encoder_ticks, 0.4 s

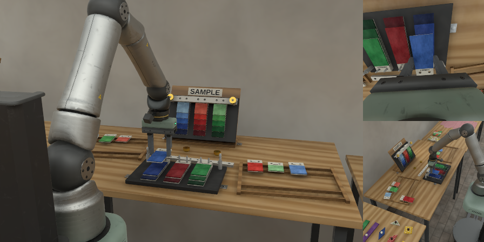R joints 7 26 0 112 0 42 -7, 506 -52 73, 0 0 -100, -1 100 0, 51. Torso joints 512. Base. Camera -618 -448 533, 92 26 -28, 27 -96 -1
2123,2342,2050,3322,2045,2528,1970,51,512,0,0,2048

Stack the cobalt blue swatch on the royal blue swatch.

2114,2343,2053,3323,2046,2527,1980,46,512,0,0,2048
